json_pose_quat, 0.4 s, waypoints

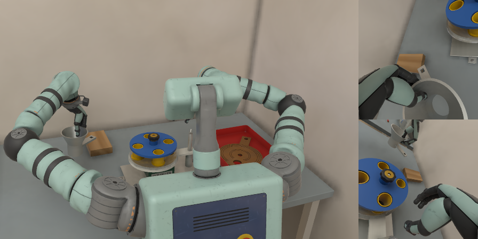R 561 -85 204, 0 0 -100, 69 72 0, 36, tips 13 17 104, 20 65 105, 6 66 105. L 601 284 164, -33 18 -93, -80 47 37, 0, tips 14 -35 103, 21 -44 105, 6 -43 105. Base. Camera -572 301 812, 84 -28 -45, -29 -95 5
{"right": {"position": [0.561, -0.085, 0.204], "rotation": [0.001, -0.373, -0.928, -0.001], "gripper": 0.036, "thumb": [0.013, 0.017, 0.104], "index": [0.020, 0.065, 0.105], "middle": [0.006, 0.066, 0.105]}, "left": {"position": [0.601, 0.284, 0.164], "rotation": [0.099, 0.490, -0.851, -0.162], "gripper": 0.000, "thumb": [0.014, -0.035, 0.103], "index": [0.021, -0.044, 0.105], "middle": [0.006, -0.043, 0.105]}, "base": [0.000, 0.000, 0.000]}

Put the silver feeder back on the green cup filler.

{"right": {"position": [0.584, -0.164, 0.146], "rotation": [-0.001, -0.387, -0.922, 0.000], "gripper": 0.041, "thumb": [0.013, 0.012, 0.104], "index": [0.020, 0.066, 0.105], "middle": [0.006, 0.067, 0.105]}, "left": {"position": [0.586, 0.192, 0.204], "rotation": [0.090, 0.405, -0.894, -0.168], "thumb": [0.018, -0.068, 0.082], "index": [0.015, -0.026, 0.095], "middle": [0.003, -0.026, 0.093]}, "base": [0.000, 0.001, 0.000]}
